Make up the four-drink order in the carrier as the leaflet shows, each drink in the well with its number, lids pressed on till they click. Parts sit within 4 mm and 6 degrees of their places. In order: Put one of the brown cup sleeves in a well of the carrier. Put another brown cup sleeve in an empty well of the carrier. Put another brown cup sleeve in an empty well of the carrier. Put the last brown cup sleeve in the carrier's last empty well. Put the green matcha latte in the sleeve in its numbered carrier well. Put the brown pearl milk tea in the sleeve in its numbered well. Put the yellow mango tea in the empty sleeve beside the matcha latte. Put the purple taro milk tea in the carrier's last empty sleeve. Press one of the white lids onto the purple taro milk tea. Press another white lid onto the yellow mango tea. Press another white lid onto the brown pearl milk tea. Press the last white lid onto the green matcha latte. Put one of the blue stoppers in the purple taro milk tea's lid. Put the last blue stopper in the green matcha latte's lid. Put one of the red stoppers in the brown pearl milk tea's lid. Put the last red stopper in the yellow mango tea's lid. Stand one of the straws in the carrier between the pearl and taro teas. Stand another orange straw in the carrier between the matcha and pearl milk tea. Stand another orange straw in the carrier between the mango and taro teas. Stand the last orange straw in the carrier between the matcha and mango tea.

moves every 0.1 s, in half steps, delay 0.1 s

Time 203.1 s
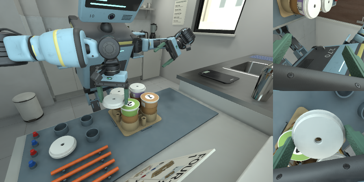C528 R480569357500600500401500514093e400516344 L532544428423553465447416490097e579532521

R601498553
R601498553
R601498553
R595500552
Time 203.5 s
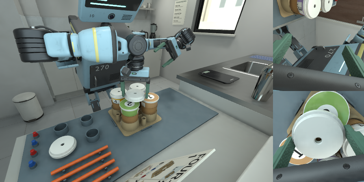C528 R501569368500600500401500514093e423514349 L532544428423553465447416490097e579532521

R576506541
R555512527
R529510513
hold
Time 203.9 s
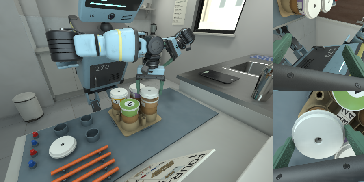C528 R516570376501600500401501514093e440516357 L532544428423553465447416490097e579532521

hold
hold
R498512502500500498500
R498522504502500498500e498506496
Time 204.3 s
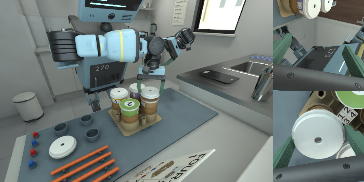C528 R517571376501600500401501514093e441516358 L532544428423553465447416490097e579532521

R498524502e496506496
R500520500
R500520500
R500514500
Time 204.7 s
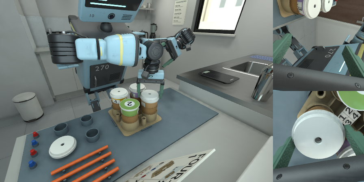C528 R516576377502600500401502514093e440518357 L532544428423553465447416490097e579532522

R500508500
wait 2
R500510500
R500514500
R500520500
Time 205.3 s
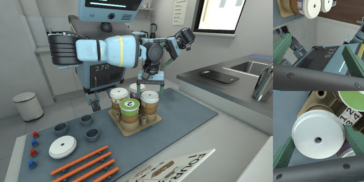C528 R516577377502600500401502514093e441519357 L532543428423553465447416490097e579532522

R500524500
R500524500
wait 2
R500512500
R500502500
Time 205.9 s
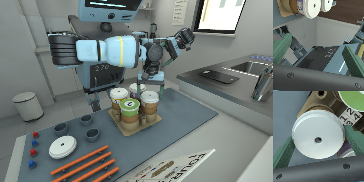C528 R516577377502600500401502514093e441519357 L532544428423553465447416490097e579532522

R500498500
R500498500500500500510
R500498500500500500508
hold
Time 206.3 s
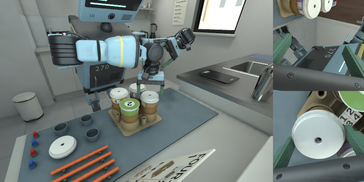C528 R516577377502600500401502514100e441519357 L532544428423553465447416490097e579532522

R500500500
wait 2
R492474497
R481450490500500500509
R453452472
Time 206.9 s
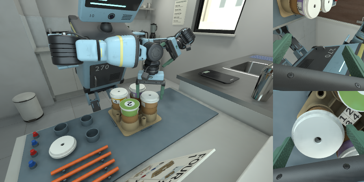C528 R516575376502600500401502514101e440518357 L532544428423553465447416490097e579532522

R424474459
R407492450
R403502449e400498463
R405508448e403500471
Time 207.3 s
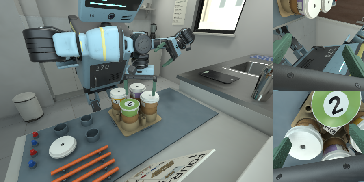C528 R502568369502600500401502514110e425515350 L532544428423553465447416490097e579532522

R405508450e405508477
R405508450e404510483
R405510448500500502500e401508489
R405510448
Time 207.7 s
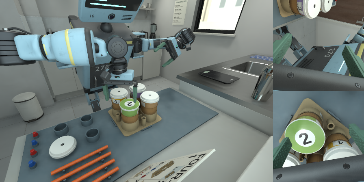C528 R484569359502600500401502514110e404516345 L532543428423553465447416490097e579532522

R405508450
R405510450
R407508450
R405508448
